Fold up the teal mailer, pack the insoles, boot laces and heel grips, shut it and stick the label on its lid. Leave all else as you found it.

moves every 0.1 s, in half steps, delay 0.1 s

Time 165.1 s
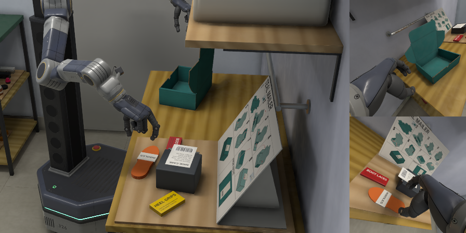C529 R477705590507600499596493474064t515507625i523586626m506586625r490540566l478539560e398682648 L510690780497592461419521555039t515480624i524426625m506426625r490459566l479461559e445660878

hold
hold
R501498503 L499500502
hold
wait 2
R500530509 L499498502
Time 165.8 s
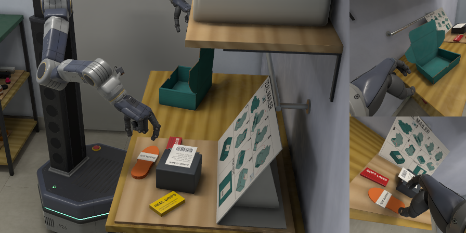C529 R477705591507600499596493474064t515507625i523586626m506586625r490540566l478539560e398682648 L510691780497592461419521555039t515480624i524426625m506426625r490459566l479461559e446660878

R503560517
R505574521
R506572519
R504572515
R500570509e495520518
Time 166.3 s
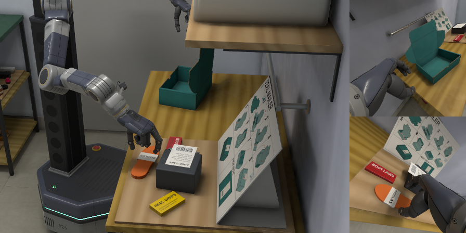C529 R479724595507600499596493474064t515507625i523586626m506586625r490540566l478539560e398691654 L510690780497592461419521555039t515480624i524426625m506426625r490459566l479461559e446660878

R498556504
R497536501t500505500i500498500m500496500
R499518502t500513500i500490500m500488500
R499508502m500488500
R499508502i500489500m500495500
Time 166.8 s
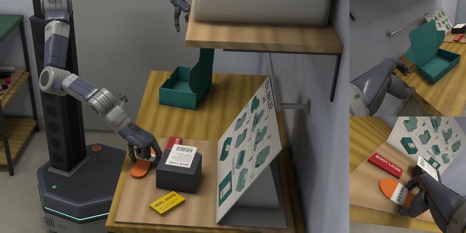C529 R478732595507600499596493474056t515509625i523581626m506579626r490540566l478539560e397693656 L510690780497592461419521555039t515480624i524426625m506426625r490459566l479461559e446659878

Rm500495500
hold
Rt500502499i500497499m500498499
Rt500508499i500495499m500497499r500500499l500500498
Rt501513499i500492499m500495499r500500497l501500497
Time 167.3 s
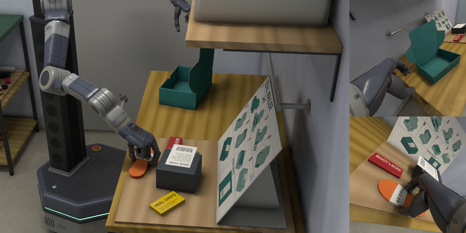C529 R479733595506600499596494474050t515508624i524573625m507573625r490540566l478539560e398693656 L510690780497592461419521555039t515480624i524426625m506426625r490459566l479461559e446660878

Rt501515499i499493499m500494499
R499504502i499494499r500500497l501501497
R500492500t501516499i499495499m500496499r500500497
R502472501t501515499i500495499m500496499l501500498
R500432500t501511499i500493499m500495499r500500497l500500498
